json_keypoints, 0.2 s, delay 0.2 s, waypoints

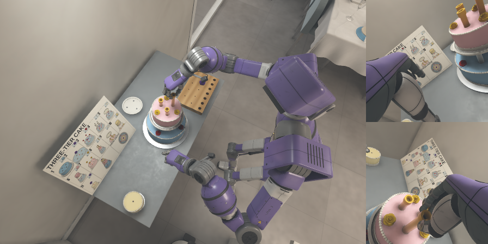R 549 -63 1058, 1 0 -100, 81 59 1, 14, tips 15 30 124, 24 59 125, 7 60 125, -10 43 56. L 475 222 974, 17 -6 -98, -92 35 -18, 70, tips 15 12 123, 15 -101 125, 6 -44 74, -10 -40 66. Base. Camera 455 477 1901, 2 -44 -90, -97 -22 8
{"right": {"points": [548.2, -63.3, 1177.6, 535.5, -73.0, 1057.4, 563.4, -52.9, 1057.8], "thumb": [15.3, 30.0, 124.0], "index": [24.2, 59.2, 125.3], "middle": [7.0, 59.7, 124.8], "ring": [-9.9, 42.8, 55.8]}, "left": {"points": [455.2, 228.7, 1091.7, 433.9, 237.1, 965.7, 516.4, 205.9, 981.5], "thumb": [14.7, 12.1, 123.0], "index": [14.8, -101.4, 125.0], "middle": [6.4, -43.7, 74.0], "ring": [-9.9, -40.5, 65.8]}, "base": [0.0, 0.0, 0.000]}

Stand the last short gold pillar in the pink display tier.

{"right": {"points": [548.0, -63.3, 1127.5, 540.0, -69.4, 1007.5, 556.4, -57.5, 1007.5], "thumb": [18.3, 63.0, 109.0], "index": [21.2, 43.8, 119.1], "middle": [5.5, 44.2, 117.5], "ring": [-9.9, 42.8, 55.7]}, "left": {"points": [456.4, 229.1, 1091.7, 434.4, 237.1, 965.7, 517.2, 205.7, 981.3], "thumb": [13.6, 12.0, 123.1], "index": [14.2, -105.5, 123.4], "middle": [6.4, -43.7, 73.6], "ring": [-9.9, -40.3, 64.7]}, "base": [-0.4, 0.0, 0.000]}
